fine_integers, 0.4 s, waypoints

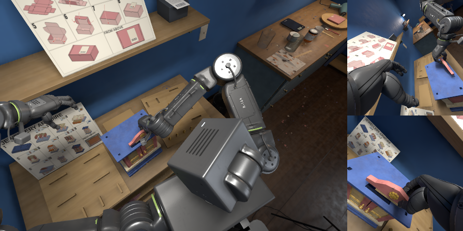R 408 68 364, 2 2 -100, 97 25 3, 6, tips 13 28 104, 22 46 105, 5 47 105, -8 34 50, -17 32 45. L 452 300 590, 10 -14 -98, -55 82 -17, 66, tips 13 0 105, 20 -78 106, 5 -79 105, -8 -33 55, -18 -33 50. Base. Camera 46 138 1069, 46 -27 -85, -46 -89 4
40834,6807,36355,19234,24717,416,561,1286,2803,10374,2184,4588,10499,484,4661,10510,-785,3370,4956,-1722,3218,4546,45158,30044,58990,-8934,29465,-2586,6592,1296,13,10468,2007,-7825,10556,520,-7852,10514,-827,-3334,5522,-1751,-3253,5032,0,0,0

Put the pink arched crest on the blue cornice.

40121,9337,35153,19113,24814,553,0,1793,6186,8451,1596,2867,9577,342,2986,9451,-796,3380,4988,-1681,3210,4561,45161,30020,58998,-8931,29464,-2586,6610,1309,-10,10507,2003,-7842,10554,515,-7869,10515,-833,-3340,5510,-1811,-3251,5039,-3,16,3
